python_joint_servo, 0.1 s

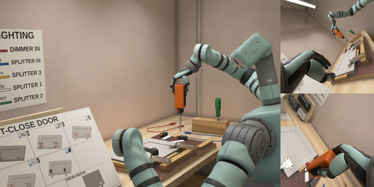R joints 109 72 -55 106 121 -106 82, 530 -163 269, 0 0 -100, 97 24 0, 36, tips 14 14 105, 17 62 105, 4 63 105. L joints 17 48 33 124 126 -83 -2, 445 288 147, 39 -51 -77, -47 61 -64, 22, tips 13 -22 104, 18 -56 105, 4 -57 106. Torso joints 163. Base. Camera -233 1136 490, 60 -79 -15, -80 -60 -2
right.servo_j([1.907, 1.250, -0.957, 1.856, 2.108, -1.854, 1.425])
right.gripper.move(0.036)
right.move_thumb(0.014, 0.014, 0.105)
right.move_index(0.017, 0.062, 0.105)
right.move_middle(0.004, 0.063, 0.105)
left.servo_j([0.290, 0.841, 0.579, 2.171, 2.201, -1.442, -0.041])
left.gripper.move(0.022)
left.move_thumb(0.013, -0.022, 0.104)
left.move_index(0.018, -0.056, 0.105)
left.move_middle(0.004, -0.057, 0.106)
torso.move(0.163)
base.move(0.000, 0.000, 0.000)

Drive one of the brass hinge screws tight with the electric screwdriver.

right.servo_j([1.956, 1.172, -0.992, 1.870, 2.101, -1.858, 1.513])
right.gripper.move(0.021)
right.move_thumb(0.016, 0.049, 0.092)
right.move_index(0.017, 0.040, 0.098)
right.move_middle(0.004, 0.049, 0.101)
left.servo_j([0.289, 0.840, 0.579, 2.172, 2.201, -1.442, -0.041])
left.move_thumb(0.013, -0.022, 0.105)
